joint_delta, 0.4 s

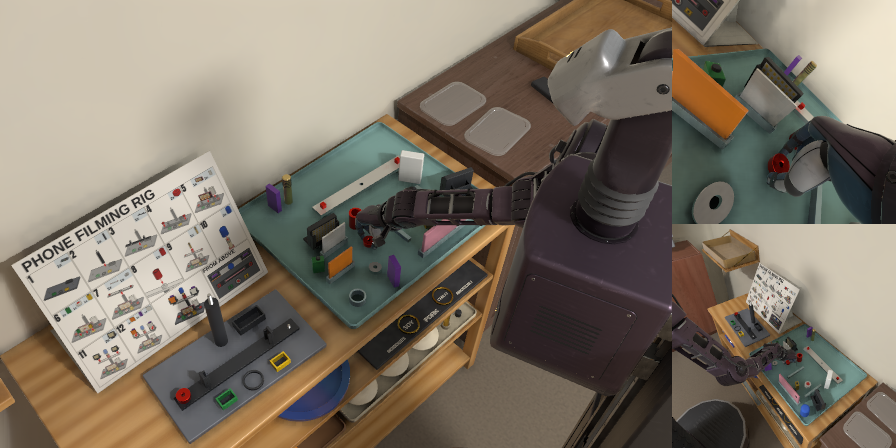R joints 10 33 -24 65 10 -35 44, 467 -336 21, 0 0 -100, 94 -34 0, 12, tips 13 22 105, 13 56 105, 6 36 61, -8 34 55, -18 33 49. Torso joints 833. Base. Camera 80 535 1184, 31 -57 -76, -88 -47 -1

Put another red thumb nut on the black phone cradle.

R494507503521503486501488t502518494i503483494m500500496r500500497l500500497
